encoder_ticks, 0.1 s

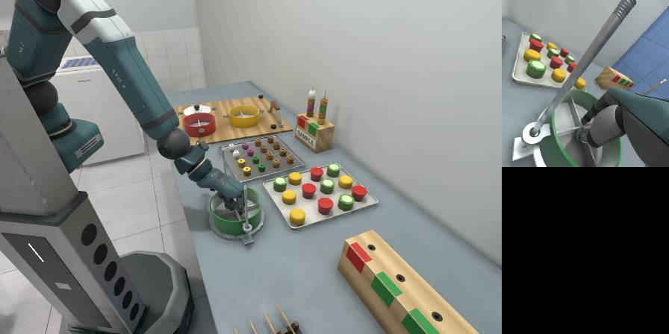R joints 102 40 116 -19 7, -37 -556 885, 5 -13 -99, -30 -95 11, 1, tips 15 36 124, 16 58 126, 6 45 63. Torso joints 665. Base. Camera -522 -676 1382, 80 13 -58, 14 -99 -2
3207,2501,3366,1832,2133,1,15,36,124,16,58,126,6,45,63,665,0,0,2048

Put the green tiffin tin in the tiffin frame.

3207,2502,3366,1832,2133,8,15,29,124,15,64,126,6,44,65,665,0,0,2048
